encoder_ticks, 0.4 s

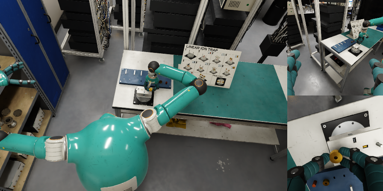R joints 73 100 -63 122 -80 82 166, 358 -374 121, 0 -1 -100, 58 82 -1, 16, tips 0 -18 145, 12 16 146, -12 16 146. L joints 50 71 24 93 -57 93 -113, 418 318 450, 35 -87 -34, -92 -38 2, 126, tips 0 75 145, 12 -74 147, -12 -74 147. Torso joints 476. Base. Camera -393 -2 1272, 51 -22 -83, -32 -95 5
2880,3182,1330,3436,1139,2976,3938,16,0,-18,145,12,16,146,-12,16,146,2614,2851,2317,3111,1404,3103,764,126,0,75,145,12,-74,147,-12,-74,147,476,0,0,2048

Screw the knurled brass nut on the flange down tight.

2878,3183,1332,3436,1140,2976,3923,17,0,-19,146,12,17,146,-12,17,147,2614,2851,2316,3111,1404,3103,764,126,0,75,145,12,-74,147,-12,-74,147,476,0,0,2048
